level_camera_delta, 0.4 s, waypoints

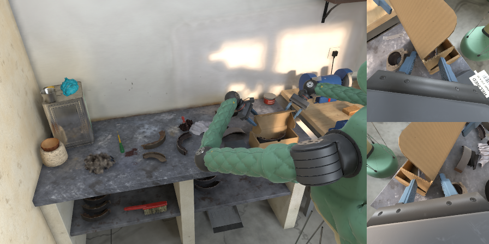R 615 1014 1527, -61 70 -38, -74 -33 59, 56. L 400 1015 1478, 71 70 -9, -42 32 -85, 56. Base. Camera 1209, -2 57 82, 100 4 0

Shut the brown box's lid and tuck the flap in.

R505510475527501507499 L505510475528499506499 B500500500
